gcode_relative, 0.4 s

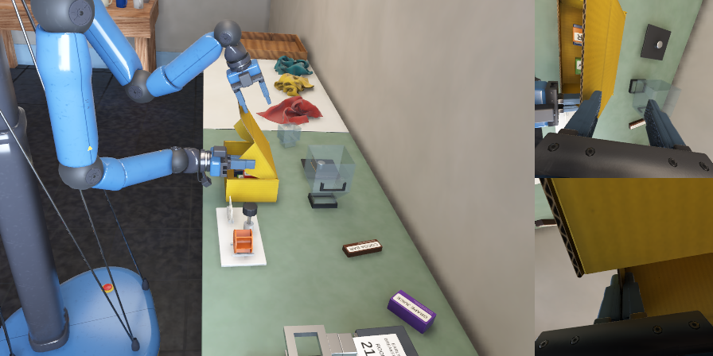R 537 -116 138, 97 -26 -2, 26 97 1, 6. L 569 -41 297, 41 -10 -91, 88 -22 42, 63. Base. Camera 102 -1212 837, 35 77 -54, 93 -36 9

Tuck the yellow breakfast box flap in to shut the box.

T1 G91 G1 X0.0 Y0.0 Z0.0 A0.0 B0.0 C0.0 S3.7
T2 G91 G1 X-25.3 Y5.9 Z-36.6
